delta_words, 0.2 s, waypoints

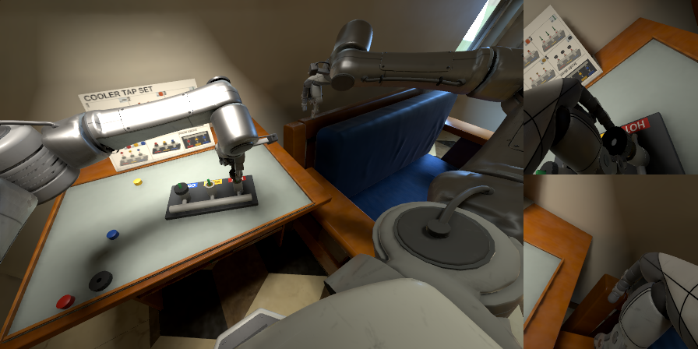R 167 277 601, 0 100 0, -24 0 97, 29, tips 14 20 134, 17 82 135, 7 47 80, -11 43 71. L -83 384 405, 0 100 0, 44 0 -90, 22, tips 14 -24 134, 17 -76 135, 7 -48 68, -11 -47 60. Base. Camera 505, 0 70 71, 100 0 0

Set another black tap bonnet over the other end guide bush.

R right 0t500499500i500500500m500500500r500500499 L left 1 down 17 tipaway 0 close 15t501483497i502517496m500500500r500500500 B500500500
